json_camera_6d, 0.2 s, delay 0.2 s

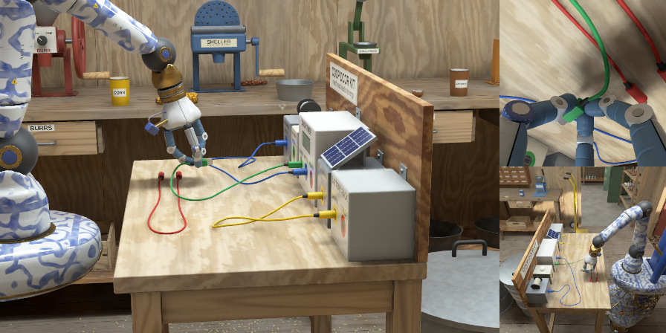R -121 -13 1865, 29 91 30, -34 -20 92, 7, tips 0 -16 145, 7 7 143, -6 7 142. Base. Camera 474, -1 -97 -23
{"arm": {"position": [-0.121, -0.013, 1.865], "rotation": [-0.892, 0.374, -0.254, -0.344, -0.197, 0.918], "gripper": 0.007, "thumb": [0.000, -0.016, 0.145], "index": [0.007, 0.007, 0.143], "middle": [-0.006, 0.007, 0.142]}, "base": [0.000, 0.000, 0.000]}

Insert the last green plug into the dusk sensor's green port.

{"arm": {"position": [-0.117, -0.020, 1.865], "rotation": [-0.882, 0.382, -0.275, -0.331, -0.089, 0.940], "gripper": 0.000, "thumb": [0.000, -0.004, 0.140], "index": [-0.003, -0.001, 0.136], "middle": [0.002, -0.001, 0.136]}, "base": [0.000, 0.000, 0.000]}
